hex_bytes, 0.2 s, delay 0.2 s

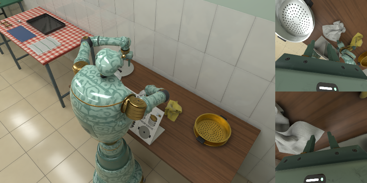R 87 1422 1190, -2 100 2, 54 3 -84, 41. L -105 1087 1352, -1 100 -1, 98 1 -21, 41. Base. Camera 1462, -1 72 69, 100 1 0

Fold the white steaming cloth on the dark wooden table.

808810868800800800A098008008008008008009FC800800800
